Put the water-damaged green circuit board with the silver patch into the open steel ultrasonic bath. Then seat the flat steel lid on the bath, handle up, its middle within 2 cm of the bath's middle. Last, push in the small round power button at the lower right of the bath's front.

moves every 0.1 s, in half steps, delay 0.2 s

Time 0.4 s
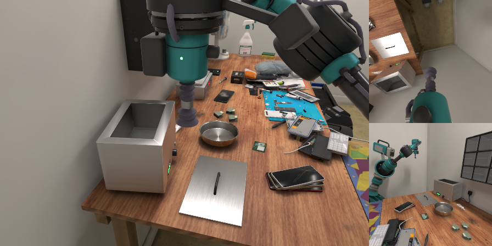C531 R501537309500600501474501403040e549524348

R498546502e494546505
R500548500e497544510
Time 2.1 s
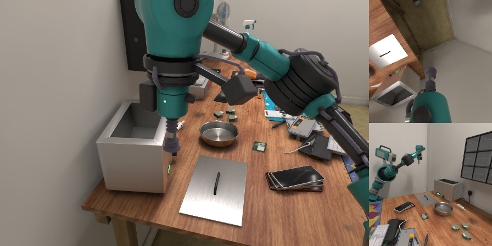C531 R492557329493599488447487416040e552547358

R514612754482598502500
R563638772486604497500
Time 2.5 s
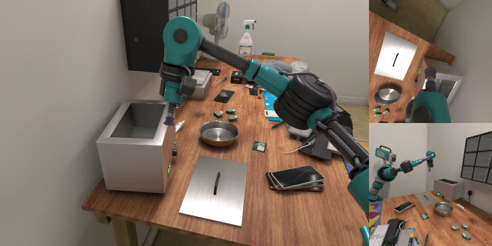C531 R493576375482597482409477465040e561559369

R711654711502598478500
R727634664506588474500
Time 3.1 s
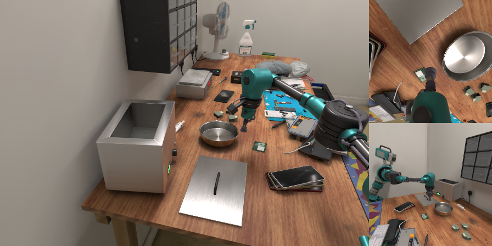C531 R555620437494600497420497561040e590579377

R526508506502508496500
hold
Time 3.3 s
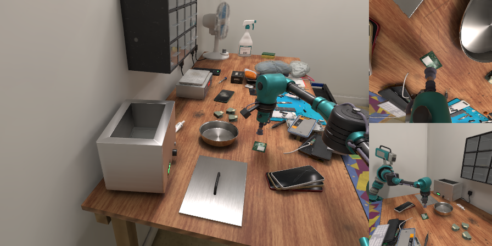C531 R568625440499600499429500570040e596581376

hold
hold
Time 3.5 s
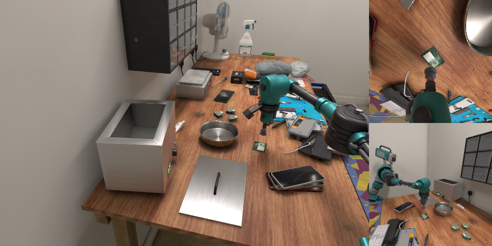C531 R569625441500600500429500571040e597581376

R500500500
R500508498500500500460
R500536498
R500558496
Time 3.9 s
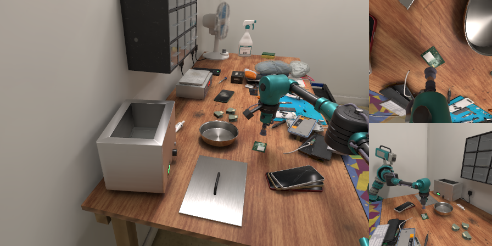C531 R569625441500600500429500571040e597581376

R500556496500498500500
R500544498
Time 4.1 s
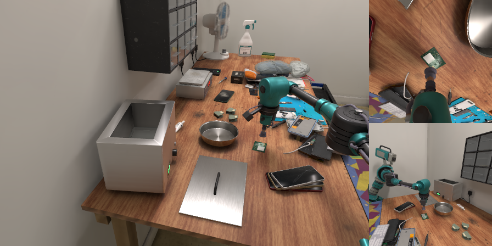C531 R569629440500600500429500571040e597582376

R500532498
R500522498
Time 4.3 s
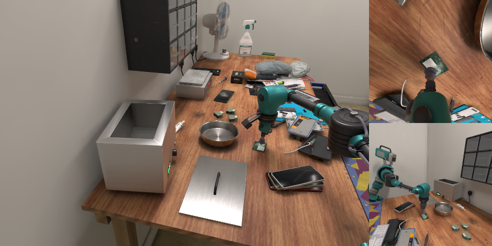C531 R569635440500600500429500570000e598583376

hold
R500504500
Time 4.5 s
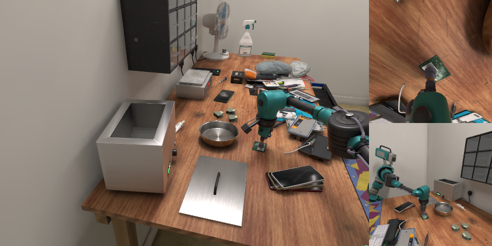C531 R569639440500600500429500570000e597584376

hold
R500500500
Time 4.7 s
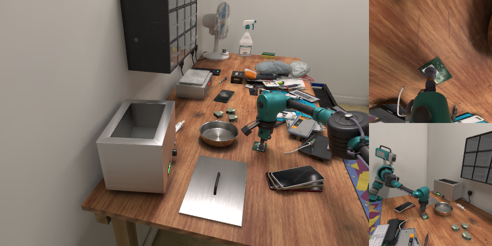C531 R569640439500600500429500570000e597585376

R498492500500502500500
R492466497500508502500
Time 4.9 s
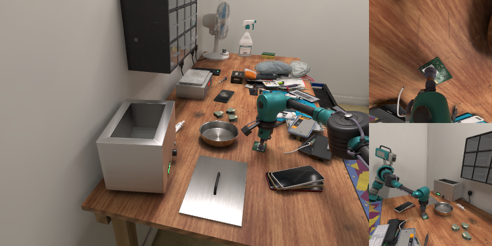C531 R569640439500600500429500570000e597585376

R486440495500516504500
R479426492499524508500
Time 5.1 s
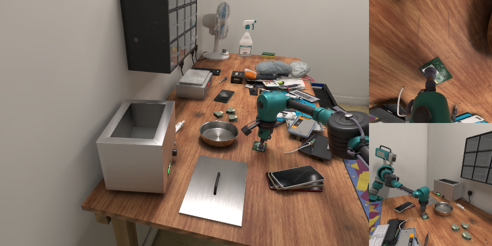C531 R568639439500600500430500571000e598584376

R469424489499530510500
R457430484499534510500
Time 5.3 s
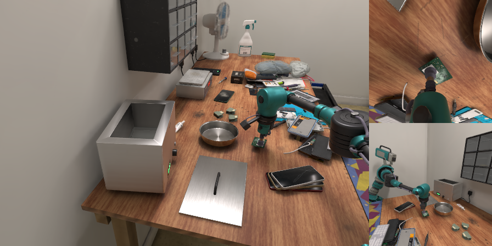C531 R567631439497600500435498576000e599582376

R446438479499534508500
R430444476499532510500
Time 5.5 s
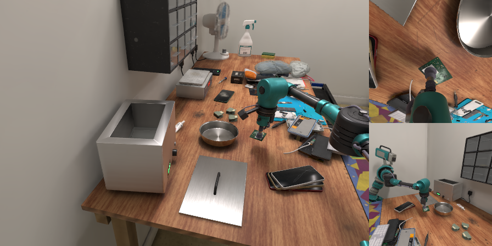C531 R564625438494600501443496582000e600582376

R418450473501532510500
R414456471501532510500
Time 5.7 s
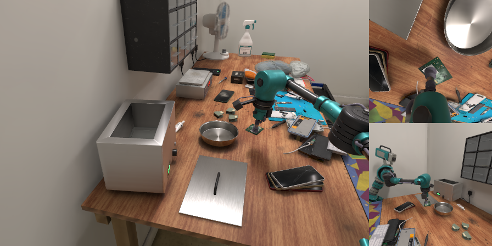C531 R558618436491600501454495589000e599581376

R412460468499532510500
R412462468499534512500
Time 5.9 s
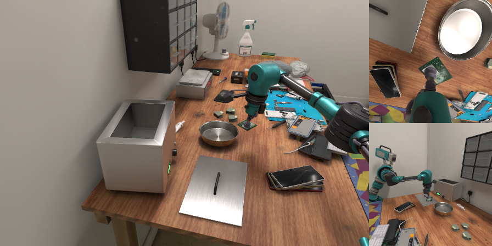C531 R547611432487599504468492595000e595579376

R414462471499534512500
R414460471499534510500e456478496
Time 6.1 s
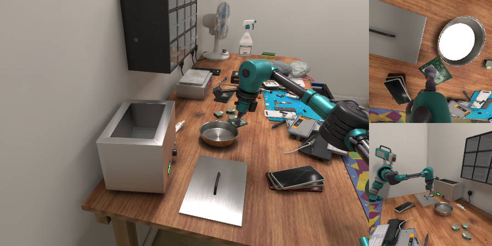C531 R537607428484598505481491598000e591578377

R412460470501534510500
R414462471501534512500
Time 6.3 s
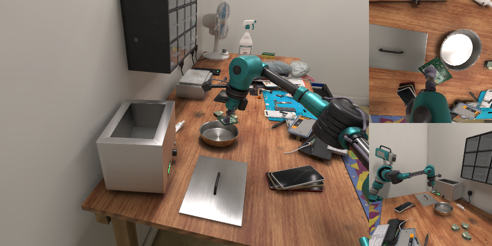C531 R528602425480598507494491599000e586575377

R414464471501532512500
R412462470501532510500
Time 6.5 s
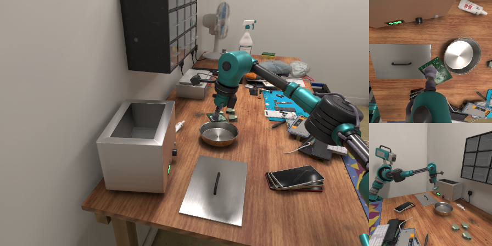C531 R520599423478597510504491599000e583574376

R410462468499534510500
R410466468499534510500
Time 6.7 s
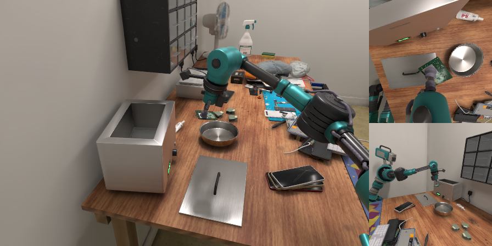C531 R511595419475596513517491598000e577572376

R408470468501532510500
R408476468501532512500
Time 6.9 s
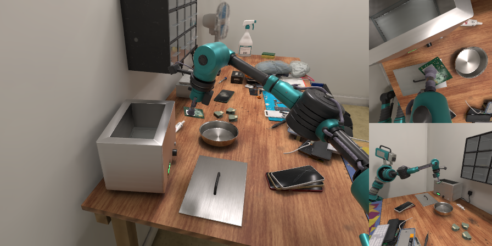C531 R498590415473595517533493594000e566568373

R412482468501534512500
R418490471501532510500
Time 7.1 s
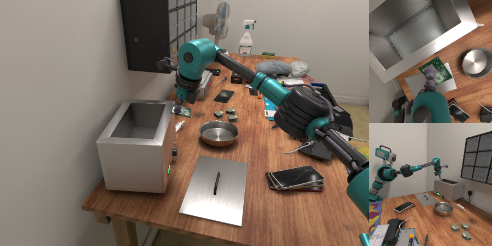C531 R491587412472594519542494591000e561567371

R426494476501530508500
R436498478501526508500
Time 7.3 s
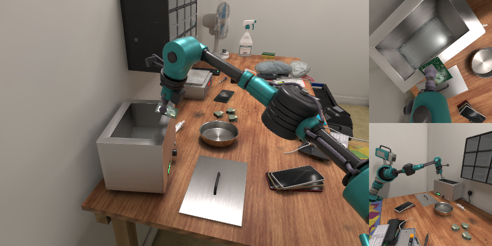C531 R481585409471593523553496584000e553564367

R451502484501520506500
R475502492
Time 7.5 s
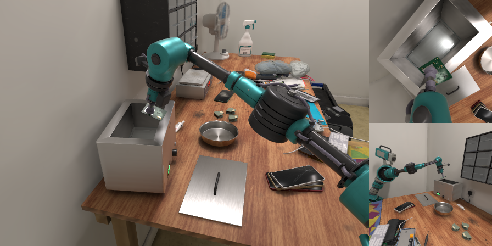C531 R473584406471592526563498578000e545563361

hold
R500498500
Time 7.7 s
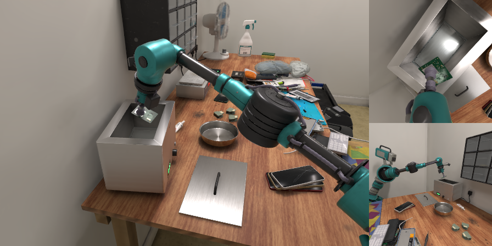C531 R466585403471591529570499572000e537562355

hold
hold
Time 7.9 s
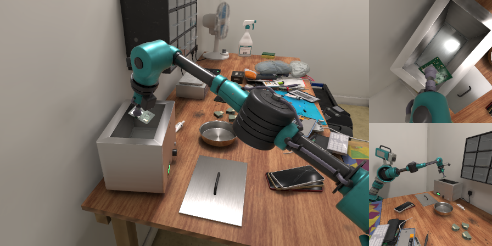C531 R466585403471591530570499572000e537562354

R496534504500502500500
R491568509500502502500
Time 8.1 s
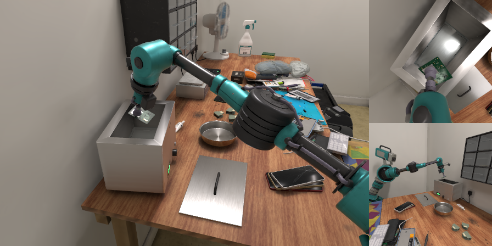C531 R466584403471591530570499572000e537562354

R487588513
R487592511
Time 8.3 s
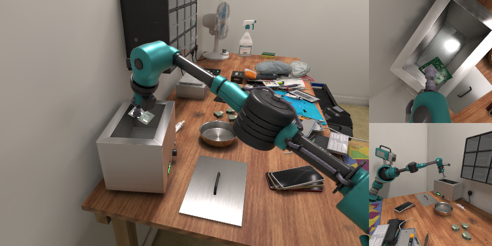C531 R466587403471591530570499571000e537563355

R487584509502502502500
R489572509
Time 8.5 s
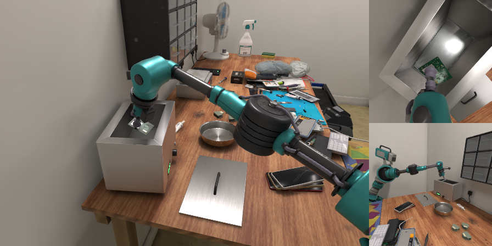C531 R464597405471591530570499571000e537568357

R493558507
R494548505
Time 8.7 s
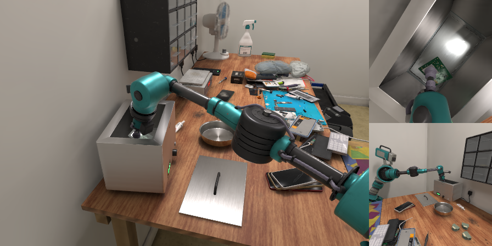C531 R463606406470590530571499571000e537573357

R494540503
R496530504500502500530
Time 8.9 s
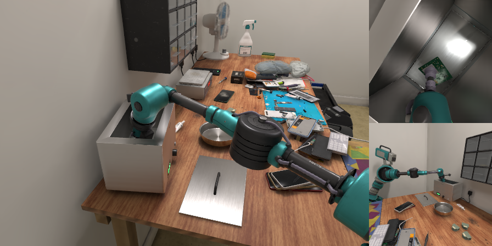C531 R462613407470590531571500571000e536577357

R498516502
hold
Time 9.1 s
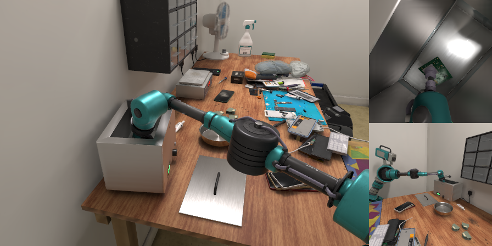C531 R461619407470590531571500570000e533579354

hold
R500500500
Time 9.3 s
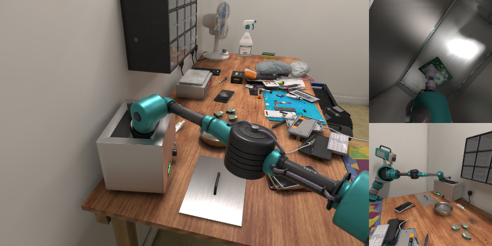C531 R461620407470590531571500570000e532580354

hold
hold
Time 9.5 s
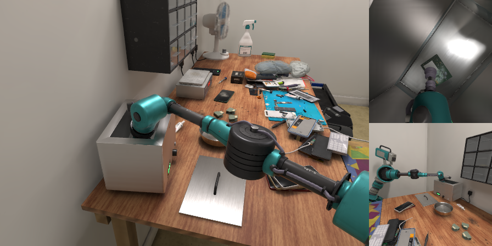C531 R461620407470590531571500570040e532580354

hold
R504468496
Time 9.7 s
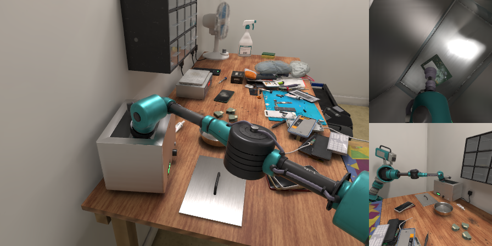C531 R461620407470590531571500570040e532580354

R509432493
R513408491
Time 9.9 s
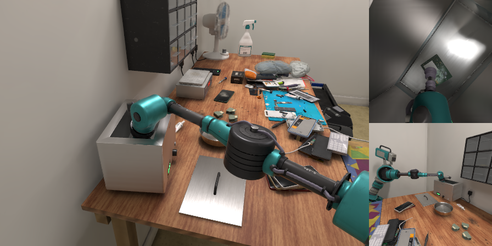C531 R461619407470590531571500570040e534578355

R515400489
R532406483498500498500
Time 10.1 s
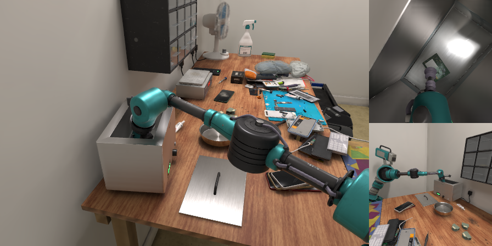C531 R462613407470590531571500570040e535576356

R552422476494502496500
R577458472491504493500
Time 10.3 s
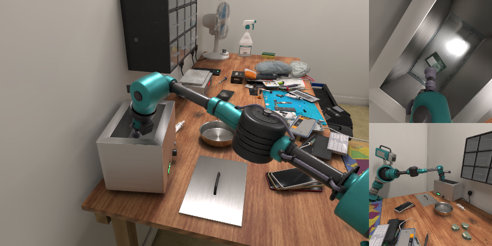C531 R463602405470590531571500570040e537571358

R595488466487504491500e598496556
R606506463485506489500
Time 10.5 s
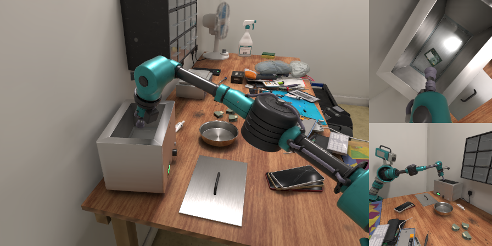C531 R471591402472592529572500569040e550567365

R604514461483506487500
R599528464483506487500
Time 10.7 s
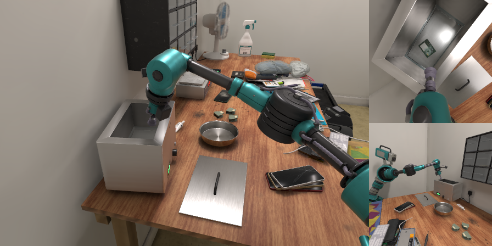C531 R482591398476594525574501568040e561567371

R597540466485506487500
R593552466485506487500
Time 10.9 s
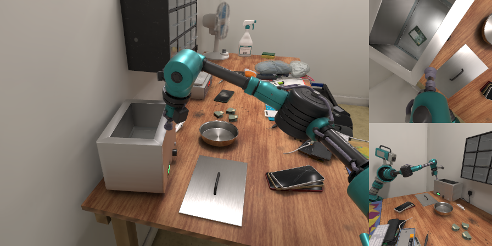C531 R493593394481596521575501566040e571570374

R585562467485506487500
R579572471485506489500
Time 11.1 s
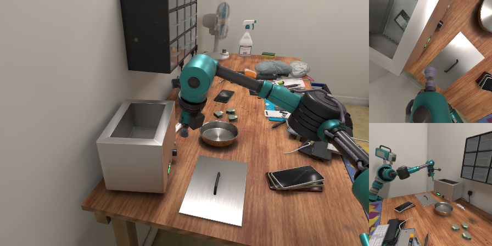C531 R504598391485597517577501564040e580573376

R574576474485504489500
R568574476485504489500
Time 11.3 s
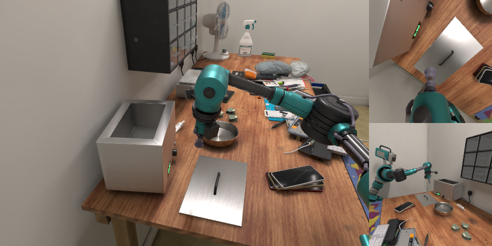C531 R511603388489599513578500563040e584575377

R560568477487504491500
R552558480491504491500
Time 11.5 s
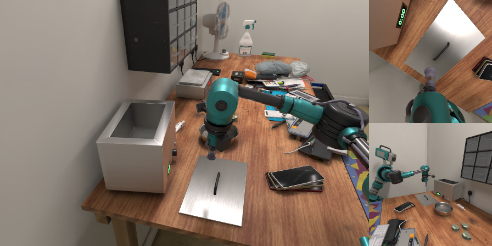C531 R521613384494600507579500561040e594580377

R541546485493504493500
R523526492
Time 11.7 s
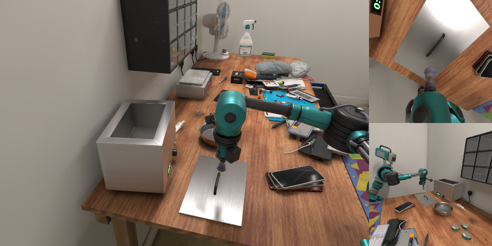C531 R527620382497600503580500560040e599581376

hold
hold
